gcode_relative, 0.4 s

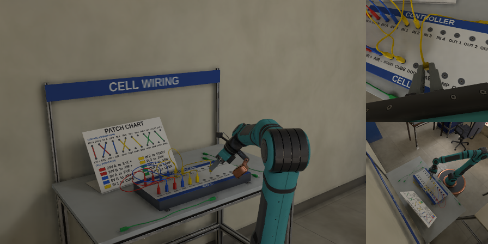R 472 -124 101, 56 31 -77, 48 -88 0, 11. Camera -681 878 694, 79 -57 -24, -59 -81 -2

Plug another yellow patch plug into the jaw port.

G91 G1 X-0.6 Y0.3 Z-1.4 A0.0 B0.0 C0.0 S0.0
